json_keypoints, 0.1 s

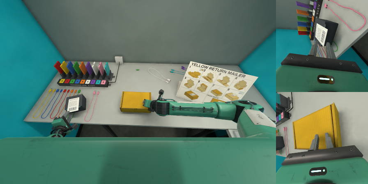R 478 -58 89, 56 36 -75, 2 -91 -42, 22. L 373 461 108, 87 24 -43, -41 -11 -90, 28. Base. Head 0 55. Camera 125 2 733, 57 0 -82, 0 -100 0
{"right": {"points": [410.6, -100.3, 178.8, 477.6, -38.6, 98.0, 478.3, -76.5, 80.5]}, "left": {"points": [268.2, 432.4, 159.1, 362.9, 458.1, 86.0, 382.7, 463.6, 129.4]}, "base": [0.0, 0.0, 0.000], "head": [0.001, 0.962]}

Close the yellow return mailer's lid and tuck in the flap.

{"right": {"points": [411.5, -100.4, 175.9, 478.3, -38.4, 95.0, 478.9, -76.5, 77.3]}, "left": {"points": [268.4, 432.2, 158.8, 363.0, 458.0, 85.6, 382.9, 463.4, 128.9]}, "base": [0.0, 0.0, -0.001]}
